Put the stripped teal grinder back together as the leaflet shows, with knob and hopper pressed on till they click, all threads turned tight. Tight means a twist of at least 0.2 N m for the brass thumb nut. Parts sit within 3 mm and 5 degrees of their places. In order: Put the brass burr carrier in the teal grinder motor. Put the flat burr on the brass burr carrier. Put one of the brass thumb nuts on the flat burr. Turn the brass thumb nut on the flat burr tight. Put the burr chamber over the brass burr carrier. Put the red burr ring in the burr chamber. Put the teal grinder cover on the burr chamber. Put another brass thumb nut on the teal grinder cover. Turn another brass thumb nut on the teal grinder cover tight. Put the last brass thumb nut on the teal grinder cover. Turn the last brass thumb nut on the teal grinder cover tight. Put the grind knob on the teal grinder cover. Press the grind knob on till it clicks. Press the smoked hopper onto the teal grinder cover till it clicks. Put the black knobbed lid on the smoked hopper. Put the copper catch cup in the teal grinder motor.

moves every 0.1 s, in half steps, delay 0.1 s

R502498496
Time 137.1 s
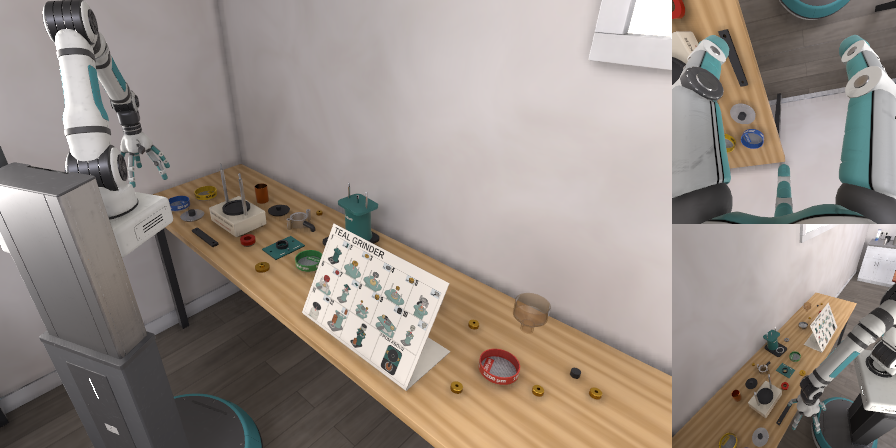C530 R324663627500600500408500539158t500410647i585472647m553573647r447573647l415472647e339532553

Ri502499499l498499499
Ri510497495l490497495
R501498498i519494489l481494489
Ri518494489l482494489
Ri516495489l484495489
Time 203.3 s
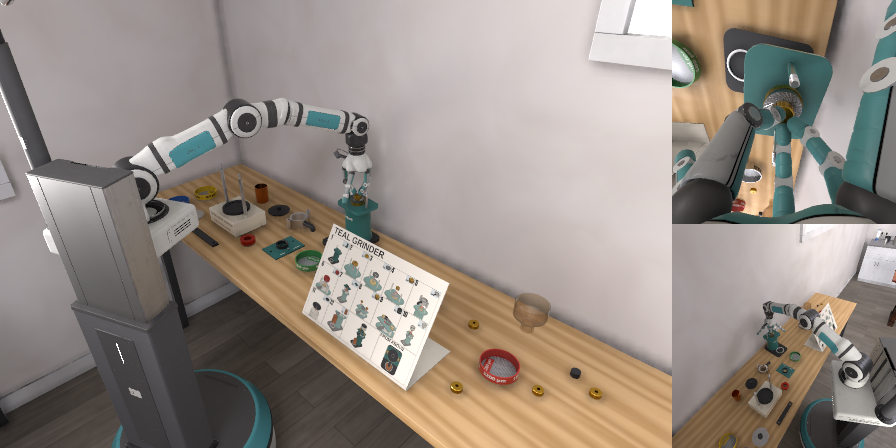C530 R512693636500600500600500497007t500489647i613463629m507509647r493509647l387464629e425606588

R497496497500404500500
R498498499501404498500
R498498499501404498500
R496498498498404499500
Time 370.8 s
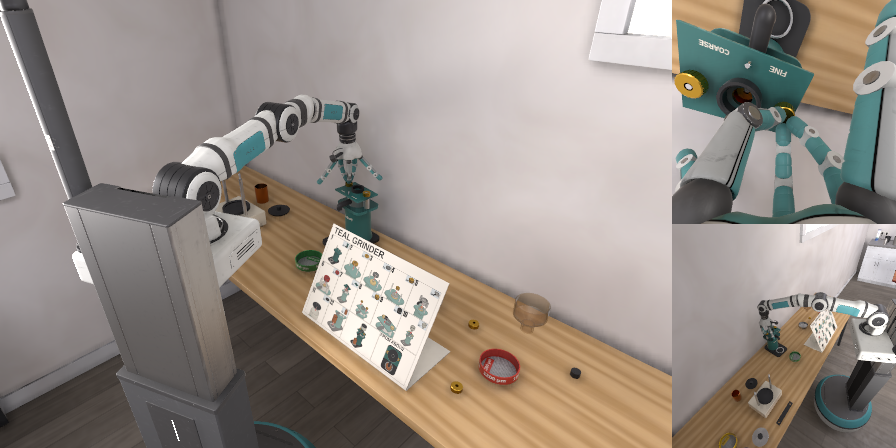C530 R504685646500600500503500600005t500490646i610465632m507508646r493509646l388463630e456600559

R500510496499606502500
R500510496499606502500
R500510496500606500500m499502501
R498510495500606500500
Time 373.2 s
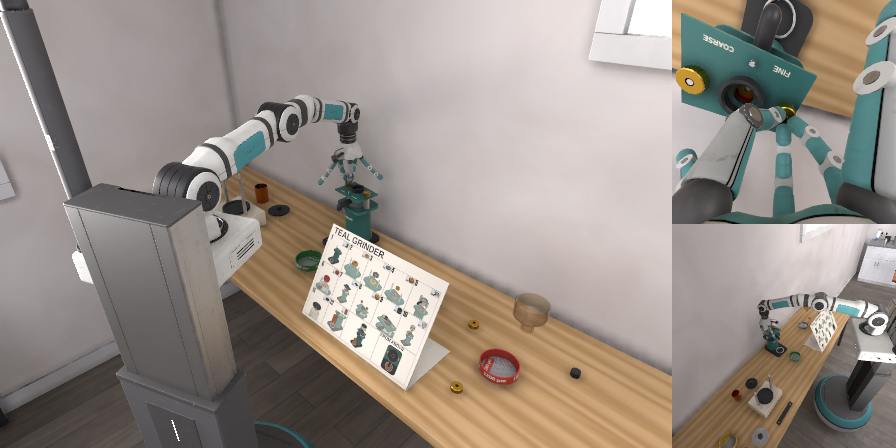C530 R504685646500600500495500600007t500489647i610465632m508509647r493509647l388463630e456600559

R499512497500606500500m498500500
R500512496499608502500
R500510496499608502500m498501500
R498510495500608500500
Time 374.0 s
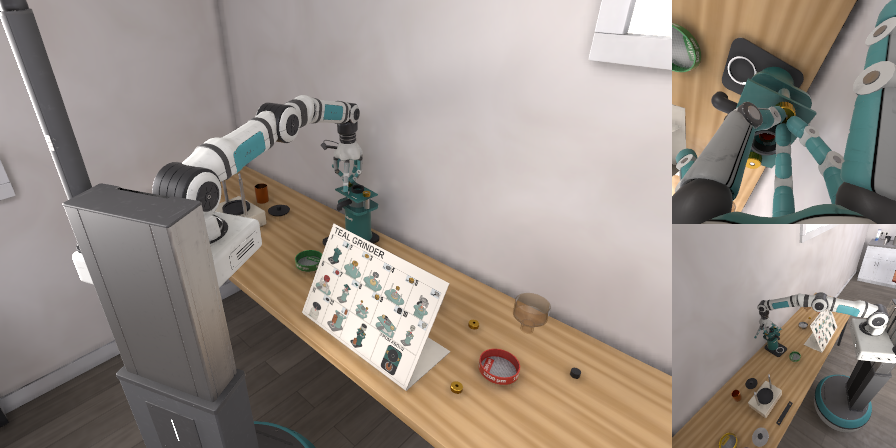C530 R504685646500600500600500509006t500489646i610465632m507508646r493509646l388463630e456601559

R499496497499542502500m499501500
R499492497499490502500
R500492496500438500500m500499500r501500500
R499494493503406499500m500499500
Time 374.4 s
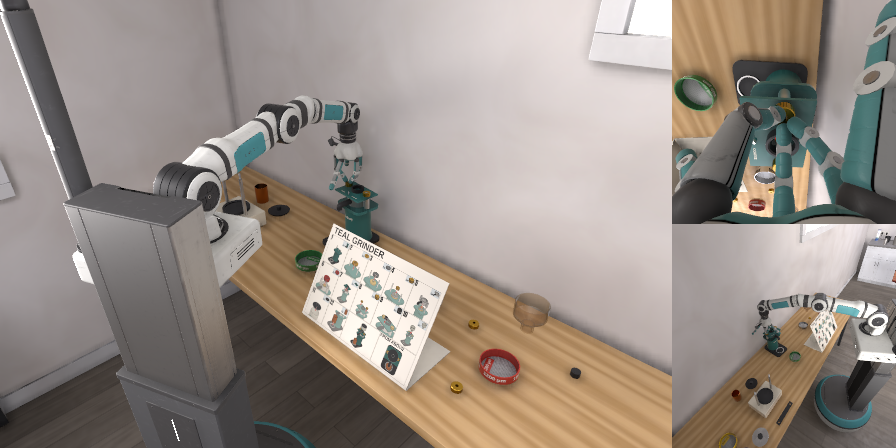C530 R504685646499600500598501478007t500489647i610465632m507509647r493509647l388463630e456601559

R500496496502396501500
R500496496500396500500
R499500497500396500500
R499498497500394500500
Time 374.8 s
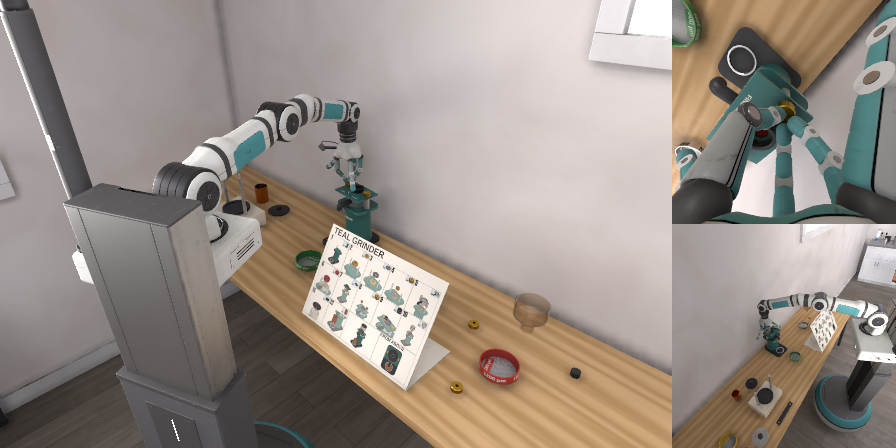C530 R504685646500600500587500549007t500489647i610465632m508509647r493509647l388463630e456600559

R500498496500394500500
R500498496500396500500
R500498496500396500500
R499498497500402500500
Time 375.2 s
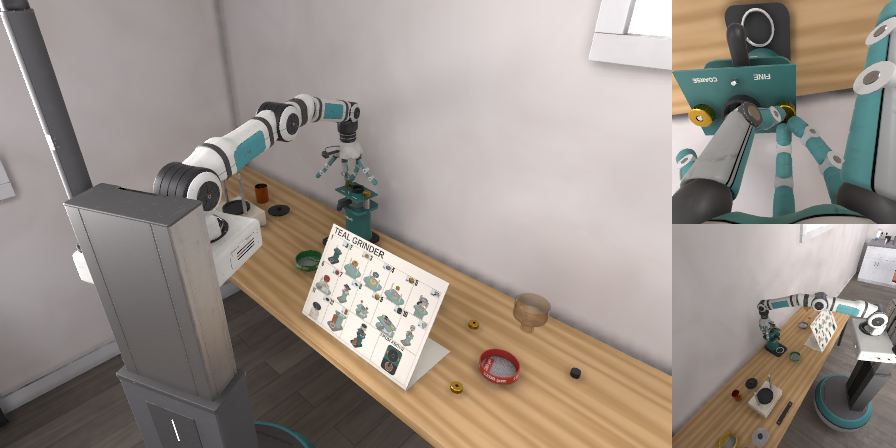C530 R504684646500600500527500596007t500489647i610465632m508509647r493509647l388463630e456600559

R499496497502438501500
hold
hold
hold
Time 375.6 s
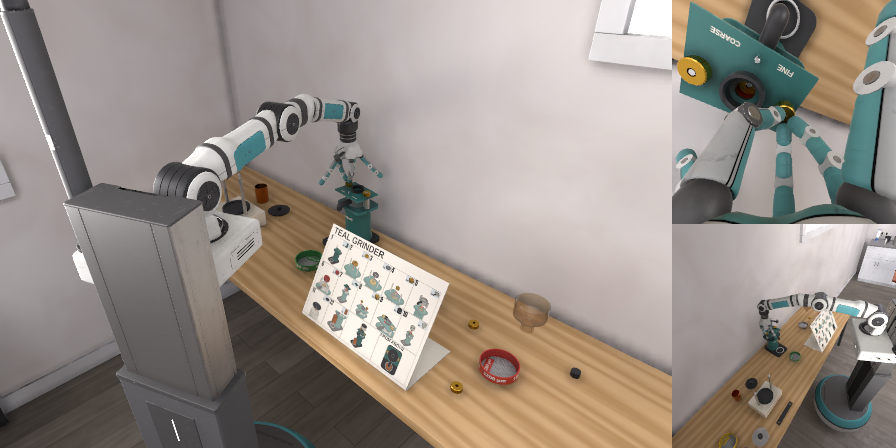C530 R504684646499600500480500598007t500489647i610465632m508509647r493509647l388463630e456600559

R500510496500512500500
R500516496500528500500
R500512496500560500500
R500512496498588499500m498501500
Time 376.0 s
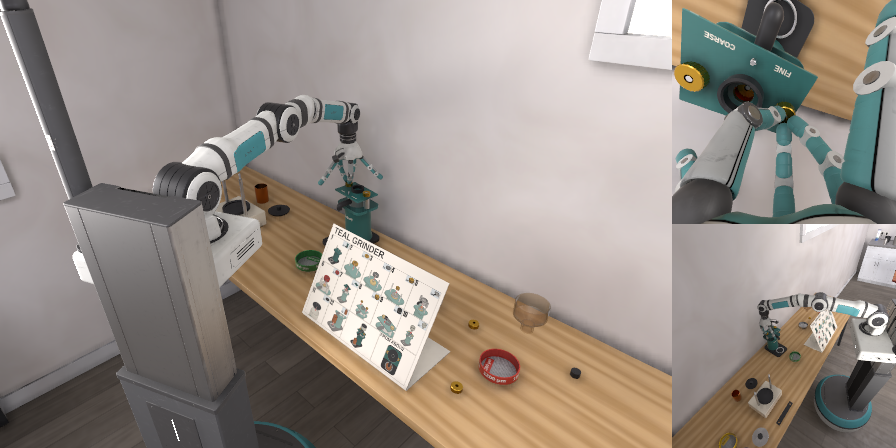C530 R504685646499600500490499599006t500489647i610465632m508508647r494509647l388463630e456601559

R500512496498602499500
R500512496500606500500
R500512496499606502500t500501500m497501500
R500512496499606502500m497502500
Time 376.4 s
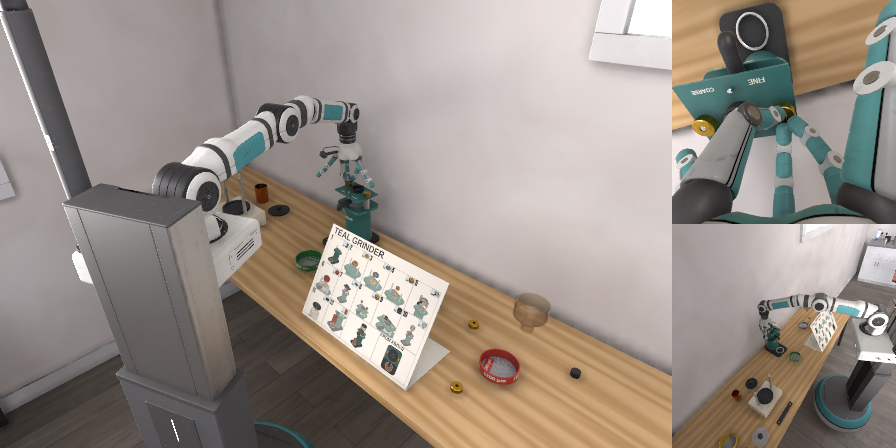C530 R504685646500600500557499582006t500489647i610465632m508508647r494509647l388463630e456601559

R500512496500606500500
R498512495500606500500m497502500
R500512496500606500500m497502500
R500510496499600502500
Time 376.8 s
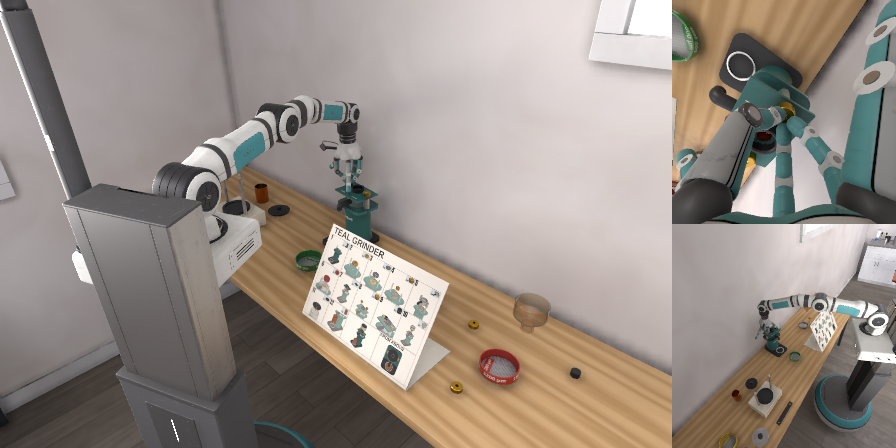C530 R504685646500600500598500519006t500489647i610465632m507509647r494509647l388463630e456601559

R500502496499564502500
R500494496500516500500m499501500
R500492496500460500500
R500492496500418500500
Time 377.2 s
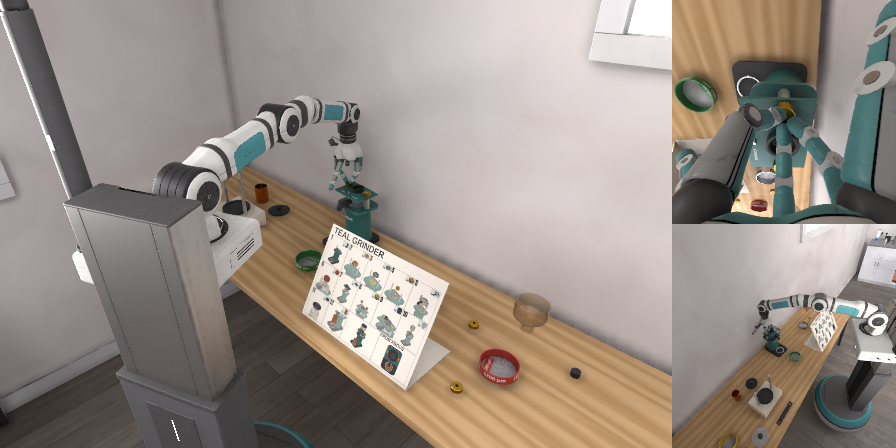C530 R504685646500600500597500478006t500489647i610465632m507509647r493509647l388463630e456600559

R498496495500400500500m499500500
R499496497502396501500
R499498497502394501500
R500500496500394500500
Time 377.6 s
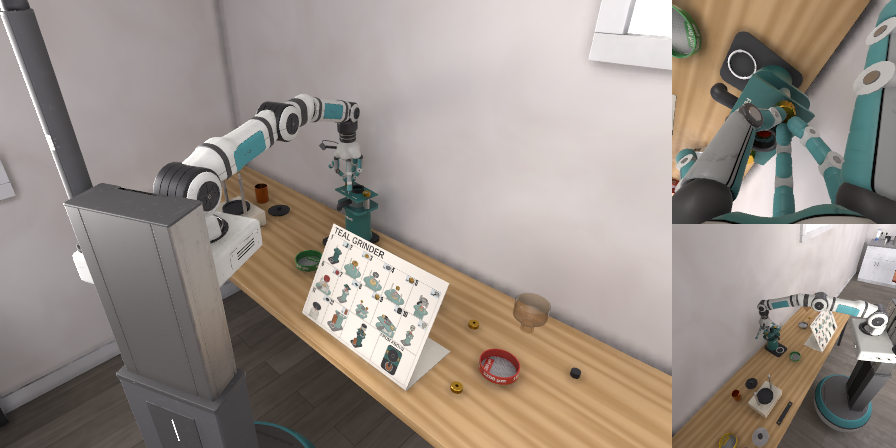C530 R504685646500600500591500540007t500489647i610465632m507509647r493509647l388463630e456600559

R500498496500396500500
R500498496500396500500
R500498496500396500500
R499498497500396500500
